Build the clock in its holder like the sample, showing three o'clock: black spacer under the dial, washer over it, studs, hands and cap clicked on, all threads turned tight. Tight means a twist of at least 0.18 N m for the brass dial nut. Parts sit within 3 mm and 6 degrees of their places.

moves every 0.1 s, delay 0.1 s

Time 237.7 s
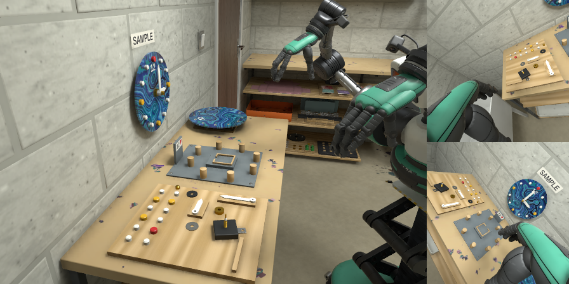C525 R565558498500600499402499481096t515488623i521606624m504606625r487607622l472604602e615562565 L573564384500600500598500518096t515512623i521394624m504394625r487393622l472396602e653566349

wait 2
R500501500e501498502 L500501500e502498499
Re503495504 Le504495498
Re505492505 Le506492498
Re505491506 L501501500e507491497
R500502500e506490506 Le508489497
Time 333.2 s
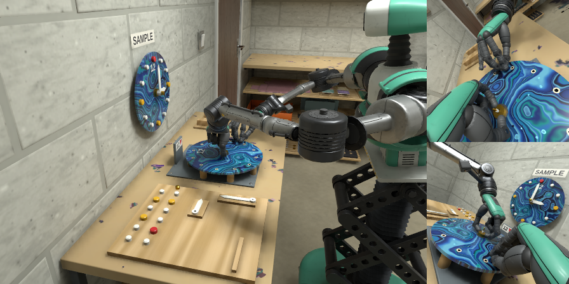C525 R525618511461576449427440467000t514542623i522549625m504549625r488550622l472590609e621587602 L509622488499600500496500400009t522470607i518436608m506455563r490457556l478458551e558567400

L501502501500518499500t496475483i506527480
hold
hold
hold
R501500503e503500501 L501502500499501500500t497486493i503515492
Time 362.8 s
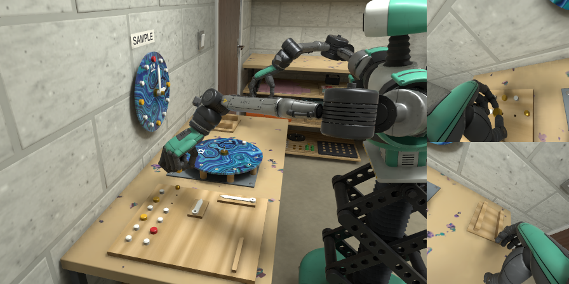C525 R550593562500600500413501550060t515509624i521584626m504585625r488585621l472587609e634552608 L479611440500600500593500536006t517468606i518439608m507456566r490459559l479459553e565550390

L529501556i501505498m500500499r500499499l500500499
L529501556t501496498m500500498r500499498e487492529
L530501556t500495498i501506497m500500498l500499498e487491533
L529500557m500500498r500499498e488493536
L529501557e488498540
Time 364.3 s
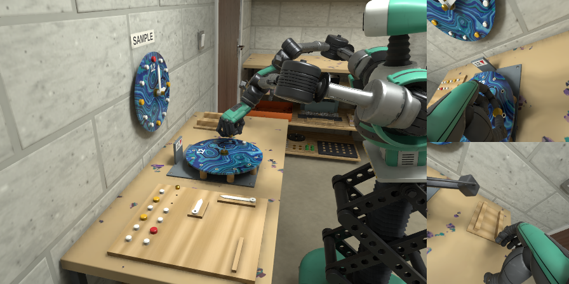C525 R550593563500600500413501550060t515509624i521584626m504585625r488585621l472587609e634552608 L517619513500600500593500536006t518468606i518439608m507455563r490457556l478458551e553549440

L500500500m500500503l501501502
Lr500501503l501501502
Lm500500502
Ll500500501
L500501500
L501503501
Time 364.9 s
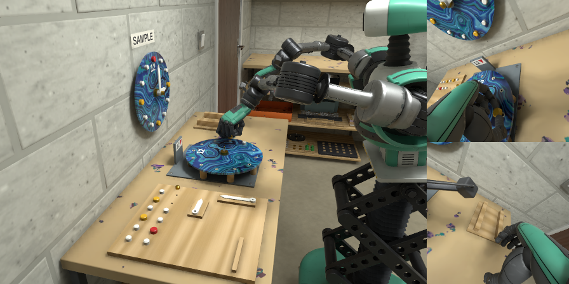C525 R550593563500600500413501550060t515509624i521584626m504585625r488585621l472587609e634552608 L517620513500600500593500536006t518468606i518439608m507456567r490458559l479459554e553550440

L501505501i501504498
L500507500m500500499r500500499
L500506500t500497499
Ll501500499
hold
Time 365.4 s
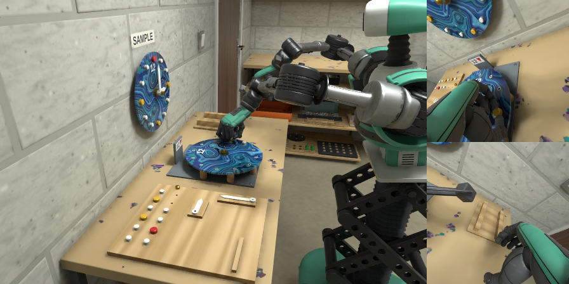C525 R550593563500600500413501550060t515509624i521584626m504585625r488585621l472587609e634552608 L517623513500600500593500536006t518468607i518439608m507456566r490458559l478459554e553551441

Lt500497498
Lm500500499r500499499
Lt500498499i500502499
Lt500500501i500501500m500500501r500500501
Lt500501500i500499500m500500501r500501501
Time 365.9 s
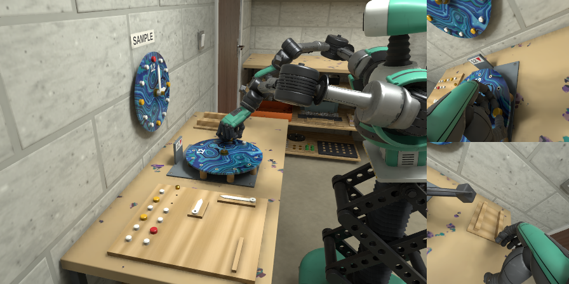C525 R550593563500600500413501550060t515509624i521584626m504585625r488585621l472587609e634552608 L517623513500600500593500536006t518468606i518439608m507456565r490458558l479459553e553551441

Lt500502500i500498500
Lt500503500i500497500
Lt500503500i500497500
Lt500503500i500496500m500500502r500500501l500501502
Lm500501505r500501504l500500503
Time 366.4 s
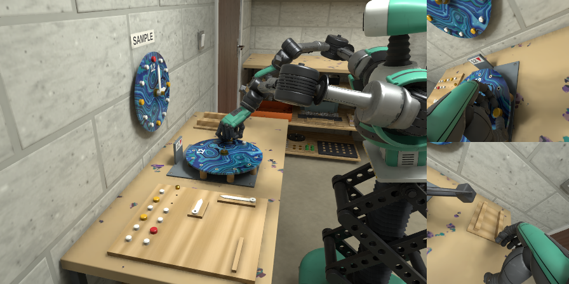C525 R550593563500600500413501550060t515509624i521584626m504585625r488585621l472587609e634552608 L517623513500600500593500536011t518471607i518436608m507456566r490459559l479459553e553551441

Li499499500m500501505r500501505l500500503
Lm499500505r500501504l500500503
hold
L499499499r500500502l500500502
L498496499m500500501
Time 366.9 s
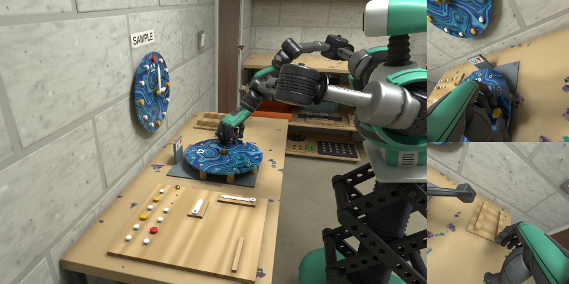C525 R550593563500600500413501550060t515509624i521584626m504585625r488585621l472587609e634552608 L517623513500600500593500536013t518473607i517433608m506456573r490460565l478460557e553551441

L496490499l500501501
L493490497
L487496495l501501501
L488504496
L496511498
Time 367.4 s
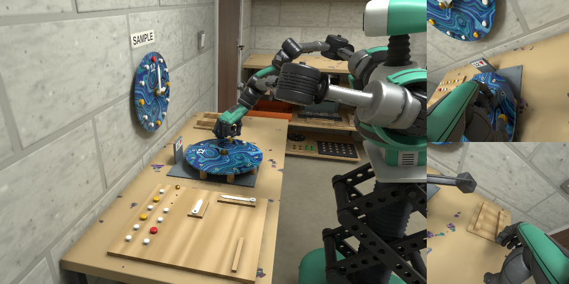C525 R550593563500600500413500550060t515509624i521584626m504585625r488585621l472587609e634552608 L513620512500600500593500536013t518473607i517433608m506456574r490460566l479461559e553550439

L503514500
L506518500t500500501e500503503
L504519499t500502503e500503502
L502517499t500505506e499506502
L501516498499500500500
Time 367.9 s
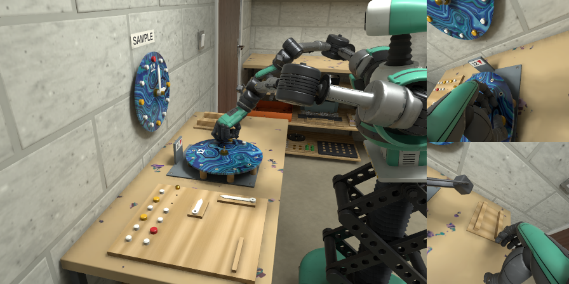C525 R551593563500600500413500550060t515509624i521584626m504585625r488585621l472587609e634551608 L513622512500600501593500536008t517468601i517433608m506456574r491460566l479461560e553551440

Lt500508509
Lt500510510
L500509498t500504507i500501500
L500497498t500504505i500503499r500500499l500500499
L499485494t500501503i501506498m500500497r500500497l500500498
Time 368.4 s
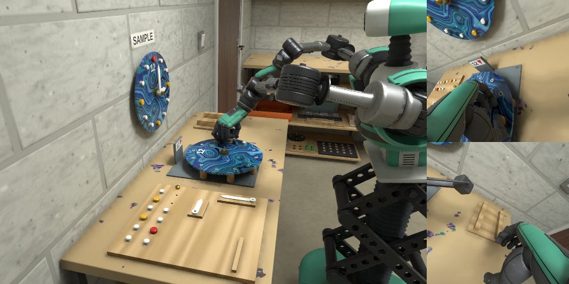C525 R550593562500600500413500550060t515509624i521584626m504585625r488585621l472587609e634552609 L513622512500600501593500536008t517468602i517434608m506456574r491460566l479461560e552551439

L495473487t500498501i501506498l500500497
L488473472500501501500i501505498m500500497r500500497e502485473
L480486454t500501501i500498501m500500502r500500502l500500502e503488459
L474497442500502500500m500500502r500500502l500500502
L471502438t500502501m500500502
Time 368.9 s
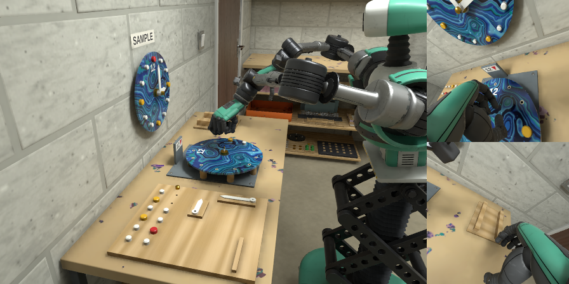C525 R550593563500600500413500550060t515509624i521584626m504585625r488585621l472587609e634552609 L508613500500600500593500535004t518467605i518439606m506457571r491460563l479461557e553546428

L471502438m500500502r499500501l500500501e510502451
L472501438500502500500
L472500439
L472501438499502500500e515507462
L472501438e516506467
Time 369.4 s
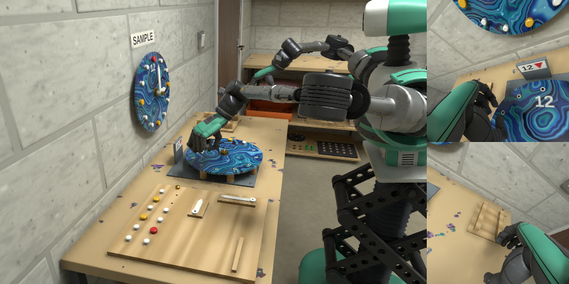C525 R550593563500600500413501550060t515509624i521584626m504585625r488585621l472587609e634552608 L493613468500600501595500532008t518469606i518436607m506457574r490460566l479461559e559548402

L472501439500501500500e516508470
L471501439500501500500e515507475
L472502438500502500500e512508480
L473505441e511508484
L475513445500501500500e507511489
